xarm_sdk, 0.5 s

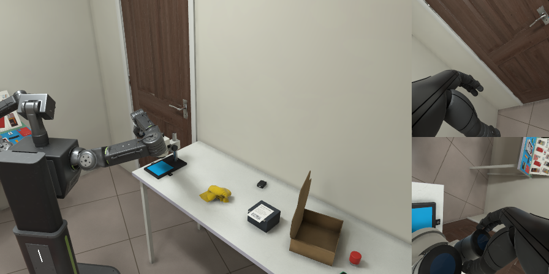R 494 -342 263, 56 -43 -70, 24 90 -37, 54, tips 12 6 105, 20 72 106, 6 73 106, -9 34 55, -18 34 49. L 503 232 383, 33 -7 -94, -93 16 -34, 64, tips 12 -1 105, 20 -78 105, 5 -78 106, -8 -33 55, -18 -33 49. Base. Camera -1155 -903 1156, 88 11 -47, 12 -99 0
right.set_servo_cartesian([493.9, -341.8, 263.2, -152.6, 37.6, -177.1])
right.set_gripper_position(567)
right.move_thumb(12.3, 6.2, 104.6)
right.move_index(20.3, 72.4, 105.7)
right.move_middle(5.6, 72.7, 105.9)
right.move_ring(-8.7, 33.6, 55.0)
right.move_little(-18.0, 33.8, 49.2)
left.set_servo_cartesian([502.5, 231.7, 382.6, -160.1, -0.4, -100.0])
left.set_gripper_position(679)
left.move_thumb(12.1, -0.8, 104.6)
left.move_index(20.1, -77.6, 105.5)
left.move_middle(5.2, -77.9, 105.7)
left.move_ring(-8.4, -33.4, 55.2)
left.move_little(-17.7, -33.3, 49.4)
base.move(0.0, 0.0, 0.0)

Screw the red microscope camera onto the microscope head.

right.set_servo_cartesian([485.4, -334.5, 275.9, -152.5, 37.6, -177.0])
right.set_gripper_position(708)
right.move_thumb(12.3, -0.8, 104.6)
right.move_index(20.3, 79.4, 105.7)
right.move_middle(5.6, 78.7, 105.9)
right.move_ring(-8.7, 33.6, 55.1)
right.move_little(-18.0, 32.8, 50.2)
left.set_servo_cartesian([502.6, 231.8, 382.9, -160.1, -0.4, -100.0])
left.set_gripper_position(680)
left.move_thumb(12.1, -0.6, 104.6)
left.move_index(20.0, -77.2, 105.4)
left.move_middle(5.2, -78.0, 105.7)
left.move_little(-17.5, -33.3, 49.5)
base.move(-0.1, -0.3, 0.0)
